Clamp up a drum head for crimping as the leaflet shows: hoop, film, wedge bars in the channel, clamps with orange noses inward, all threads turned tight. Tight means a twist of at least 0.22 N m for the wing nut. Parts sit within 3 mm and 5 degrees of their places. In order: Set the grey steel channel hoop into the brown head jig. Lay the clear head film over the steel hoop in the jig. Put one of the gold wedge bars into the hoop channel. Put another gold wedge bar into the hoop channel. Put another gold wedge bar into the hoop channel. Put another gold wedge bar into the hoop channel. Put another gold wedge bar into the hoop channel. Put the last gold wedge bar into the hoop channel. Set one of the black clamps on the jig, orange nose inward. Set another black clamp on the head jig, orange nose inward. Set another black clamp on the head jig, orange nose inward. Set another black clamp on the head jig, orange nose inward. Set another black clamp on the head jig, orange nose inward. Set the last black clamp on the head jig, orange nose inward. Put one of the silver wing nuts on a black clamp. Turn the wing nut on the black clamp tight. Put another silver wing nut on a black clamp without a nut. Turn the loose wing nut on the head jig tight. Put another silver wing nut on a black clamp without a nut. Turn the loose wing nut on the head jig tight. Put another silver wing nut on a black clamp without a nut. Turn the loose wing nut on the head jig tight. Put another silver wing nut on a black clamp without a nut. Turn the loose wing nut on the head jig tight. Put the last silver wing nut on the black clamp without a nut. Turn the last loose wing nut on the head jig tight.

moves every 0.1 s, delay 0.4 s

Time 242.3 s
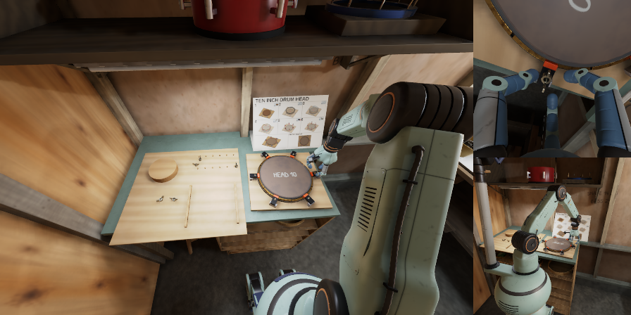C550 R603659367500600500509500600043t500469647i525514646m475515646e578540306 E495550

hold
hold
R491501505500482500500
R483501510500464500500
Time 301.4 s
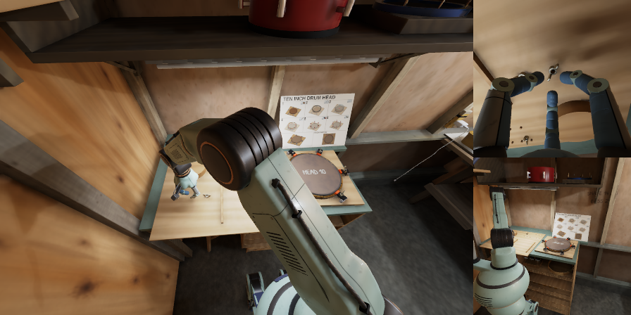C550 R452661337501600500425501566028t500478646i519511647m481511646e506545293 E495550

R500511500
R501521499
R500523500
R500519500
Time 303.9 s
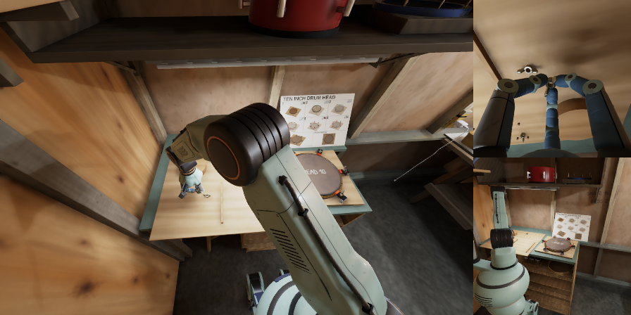C550 R461656341500600500416500555012t500484646i511507645m488507645e513539294 E495550

R555498526500478499500
R555500526500478499500
R555501526500478500500
R554500525500478500500
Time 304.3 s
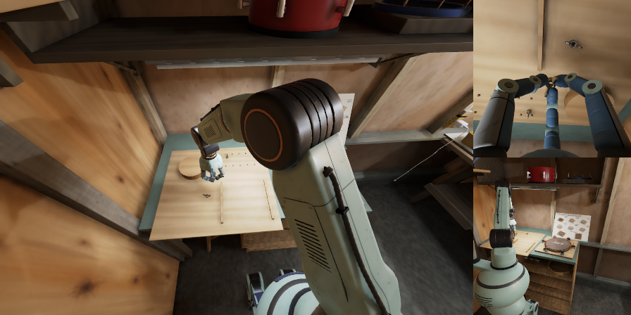C550 R481649350499600500405499531012t500484646i511507645m488507645e523534295 E495550

R555500526500478499500
R555500526500478499500m503496498
R555500526501477500500
R554500526501477500500
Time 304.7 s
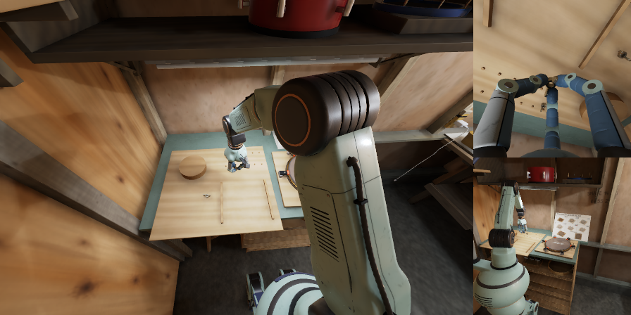C550 R508648363499600500400499493012t500484646i511507645m488507645e537533300 E495550

R554500526500477499500
R554502526500477499500
R554503526501476500500
R555506525501476500500
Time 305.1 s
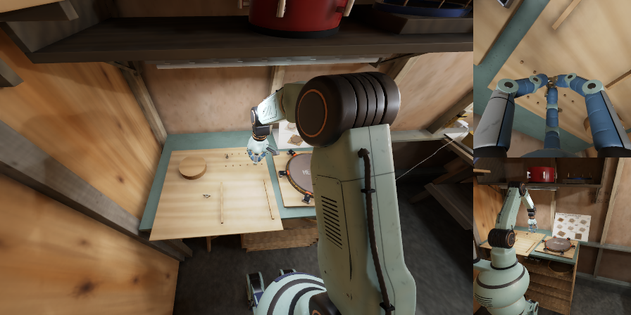C550 R530648373499600500407499464012t500484646i511507645m488507645e545536304 E495550

R554510525501476500500
R551515525501476500500
R547516523500478499500
R535514517500483499500
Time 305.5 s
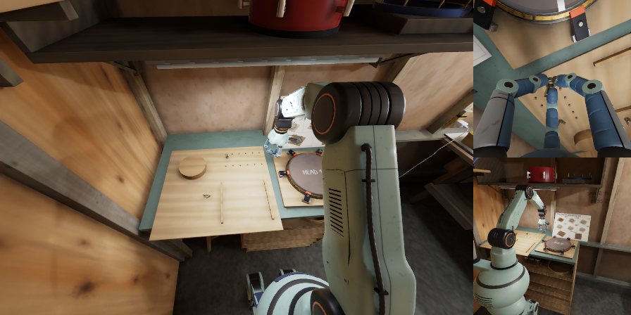C550 R554649385499600500425499434012t500484646i511507645m488507645e556542310 E495550

R524510511501488500500
R512505505501494500500
hold
R499500500501500499500
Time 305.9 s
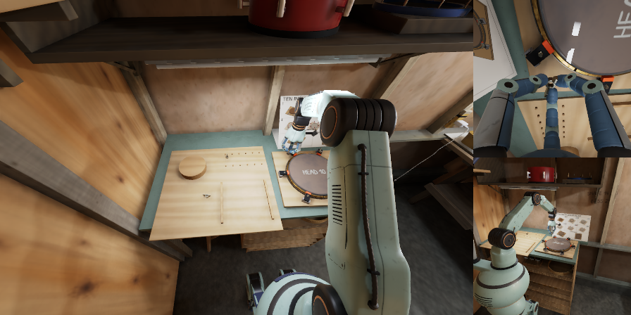C550 R576654396500600499452499412012t500484646i511507645m488507645e566554318 E495550

hold
hold
R499504500501499499500
R499508500502498498500
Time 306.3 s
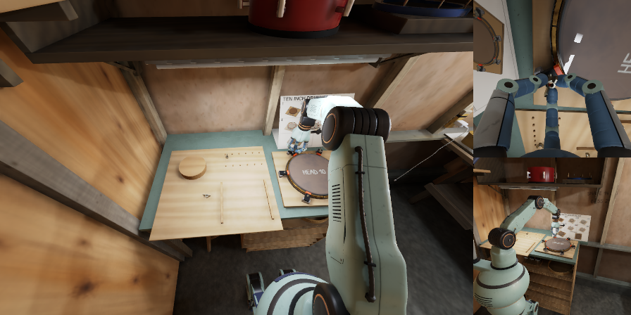C550 R583657399500600500463500407012t500484646i511507645m488507645e570559320 E495550

R499508500
R499505500501504499500
R499503500500524499500
R499501500500545500500t500505498i498497499
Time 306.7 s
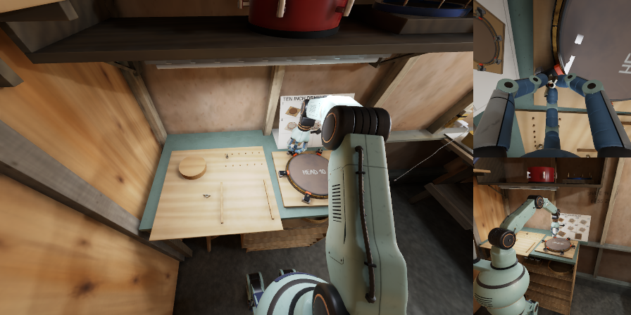C550 R583658399501600501464502407012t500484646i511507645m488507645e569559320 E495550

R499501501500555500500t500504499i499499500
R499500501500557499500t500503499m501495499
R499500501500557499500t500504499m502495499
R499501502500558500500t500505498i497499499m502494498
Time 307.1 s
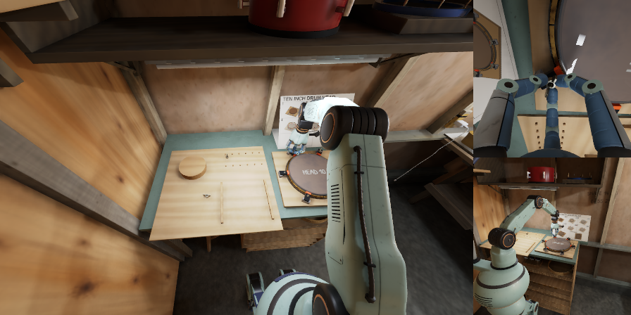C550 R583660399503600502450503414012t500484646i511506645m488508645e568559321 E495550

R500501502500558500500i496499499m503494498
R500500502500558500500m502494498
R500500502500558500500t500506498
R501499502500557500500t500505498
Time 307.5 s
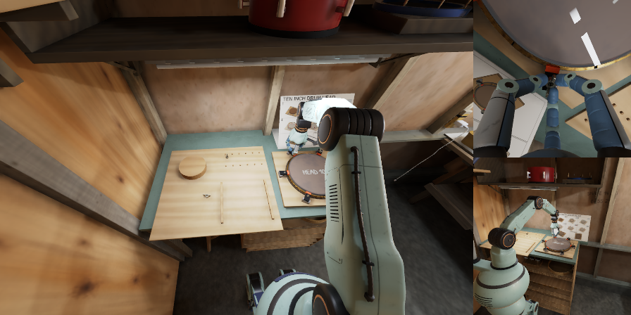C550 R582660399504600500402504480012t500484646i512506645m488508645e568561321 E495550

R501497501500557500500
R501496501500553500500
R501497501500533500500
R501498500500512500500
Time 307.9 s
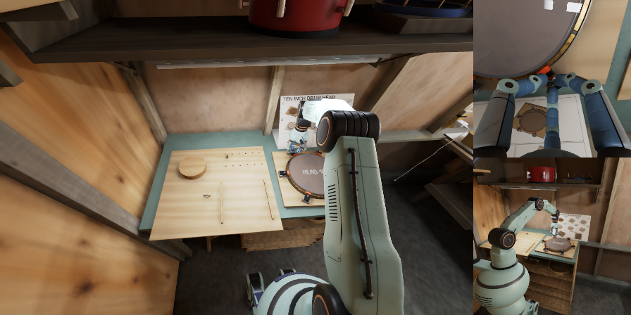C550 R582660400502600497422503563012t500484646i511505646m489507645e569563322 E495550

R500499500t500507497m502493498
hold
Rt500505498i499499499m502495498
R501499500t500501500i500499500m501499500
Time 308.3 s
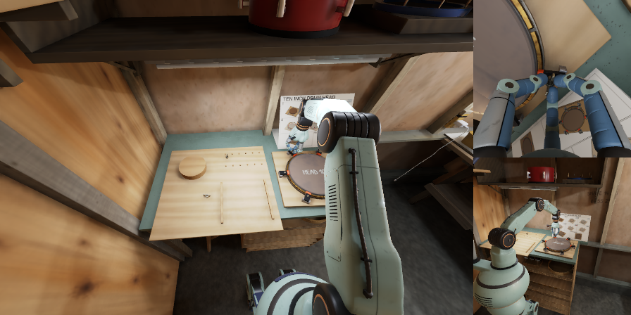C550 R582659400499600497482503598011t500484646i510506645m489507645e570564323 E495550

R501498500501500500500t500498500i501501500m499501500
R501498501502500499500t500496500i503502500m497502500
R501500502502500499500t500494500i505503501m495503500
R499501502t500486500i515509501m485508500
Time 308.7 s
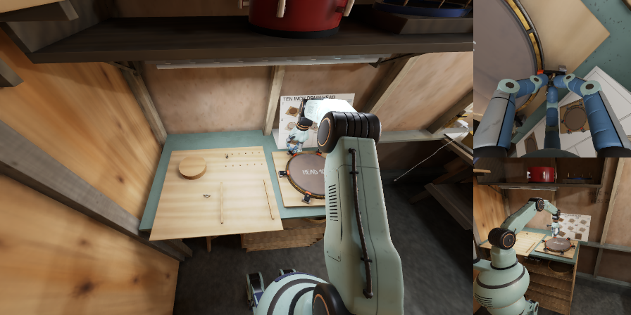C550 R582659400499600497484503599010t500485646i509506645m489507645e570564323 E495550

R499501503501500500500i515508501m487507501
R496500504
R494500504m495502501
R493500504
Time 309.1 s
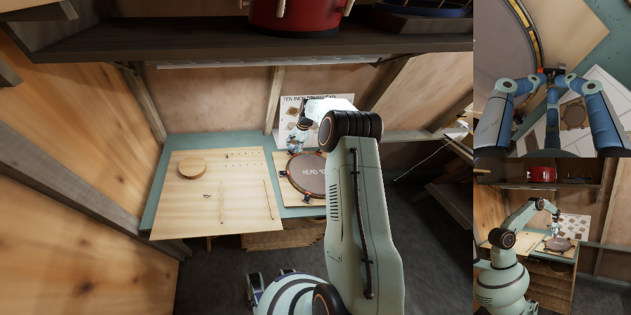C550 R583659401500600499484501599019t500480646i513508645m486509645e569563322 E495550

R493500504
R496500503
hold
hold
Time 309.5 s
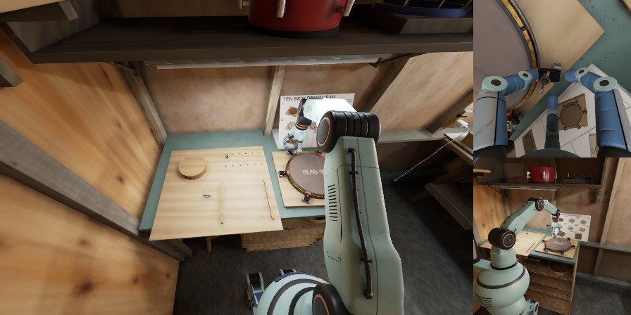C550 R581659402500600500484500599044t500469646i526515646m475515646e569564323 E495550

R490501503500482500500
R481501506501463500500
R483501508501457500500
R491501509500456501500t500503500
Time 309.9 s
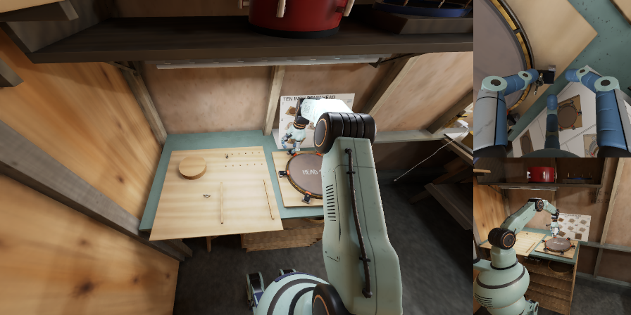C550 R579659403500600500484500599045t500469646i526515646m474515647e568565323 E495550

R499501507500457501500
R506500504501457500500t500505499
R511500497500456500500
R514501490500456500500
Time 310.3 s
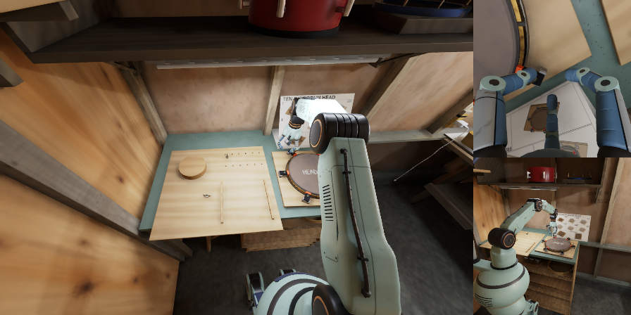C550 R574659405500600500444500583047t500466647i526515646m474515647e565566324 E495550

R513501483500457500500t500497501
R511500477500456500500t500495501
R508500474500456501500t500495502
R506500474500458501500t500495501
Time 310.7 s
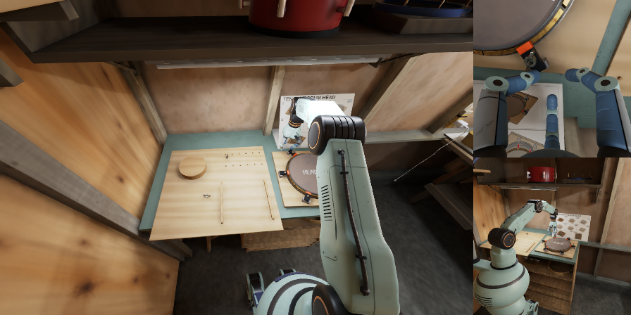C550 R575659406500600500405500530043t500473646i526515646m474515647e566568325 E495550

R501500476500468500500
R495500481500478500500
R488500489499488500500t500502500
R485500498t500504499
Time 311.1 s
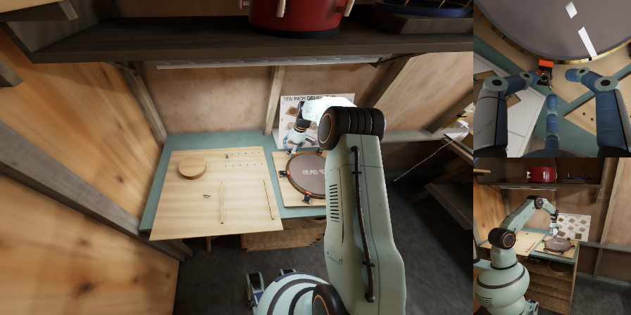C550 R579659397500600500406500465045t500470646i526515646m474515647e568558320 E495550

R485500505t500505499
R487500510t500506499
R489500516t500505499
R495501518
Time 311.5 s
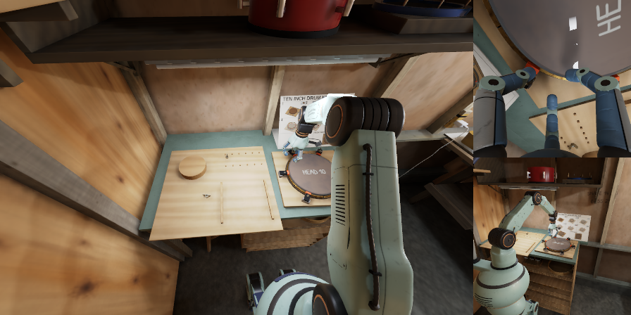C550 R578659390500600500425500434048t500464647i526515646m474515647e567551316 E495550

R502500518
R508501515
R513501510t500496501
R515501503t500495502
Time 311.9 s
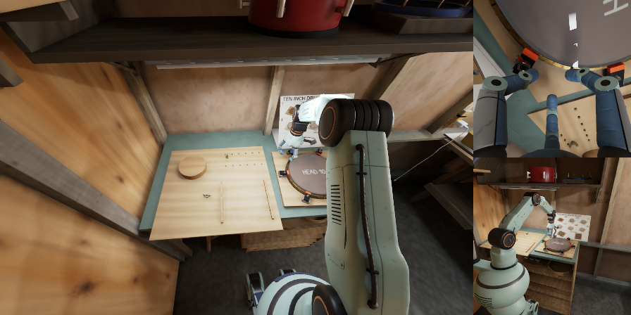C550 R573659394500600500425500434043t500472646i526515646m474515647e564555319 E495550

R515500496t500494502
R513500491t500494502
R509500488t500495501
R505500486
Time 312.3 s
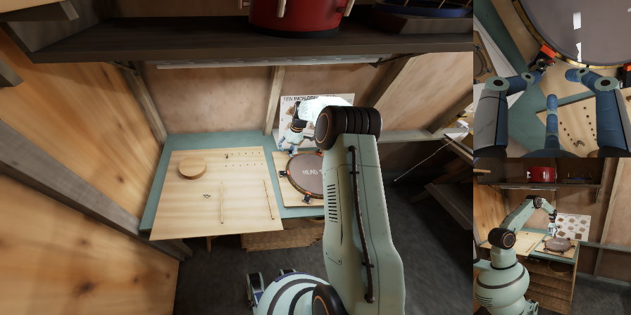C550 R575659399500600500425500434042t500474645i526515646m474515647e566559321 E495550

R500500484
R495500485t500502499
R489500489
R485500495t500505499
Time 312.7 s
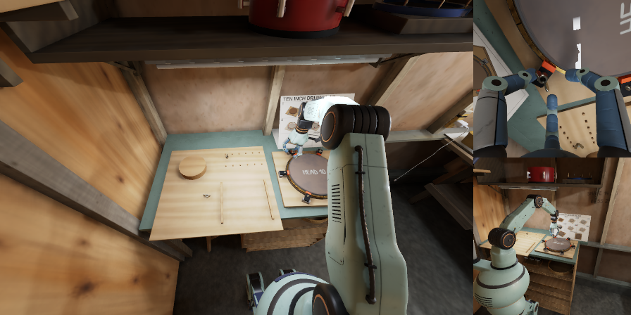C550 R581660396500600500425500434047t500467648i526515646m474515647e568557319 E495550

R484500502t500506499
R485500507500500500500t500507499
R488500513t500507498
R493501516t500503499
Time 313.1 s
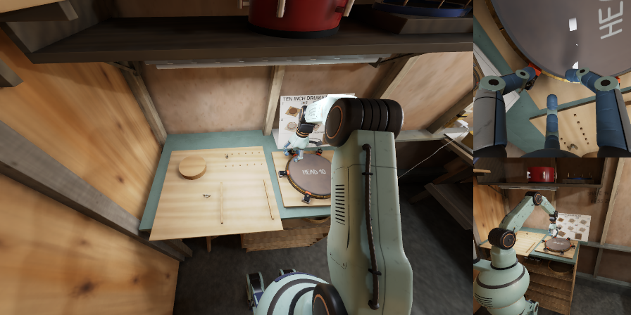C550 R579660390500600500425500434049t500464648i526515646m474515647e567552317 E495550

R499501517
R505500517t500498501
R511501513t500496501
R514501507t500495501
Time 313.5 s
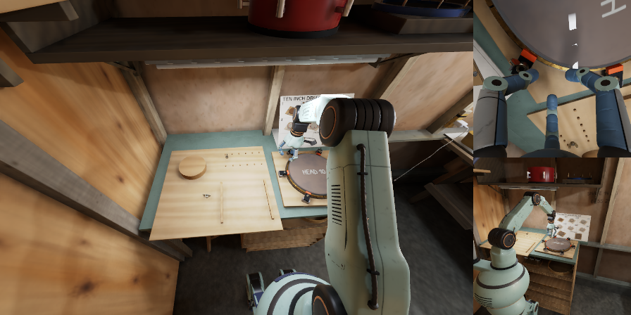C550 R573660392500600500425500434044t500471646i526515646m474515647e564553318 E495550

R515501499t500494502
R514500494t500494502
R511500489t500494502
R508500487
